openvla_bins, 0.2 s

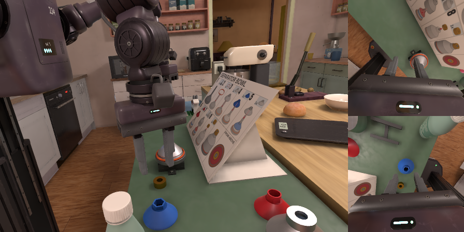R -32 86 371, 7 95 32, -91 19 -38, 40. L -38 -46 664, 8 95 32, 81 13 -58, 40. Base. Camera 1179, -7 -95 -32

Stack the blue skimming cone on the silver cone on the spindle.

127 155 147 124 97 119 93 123 127 165 128 136 131 93 128 128 128
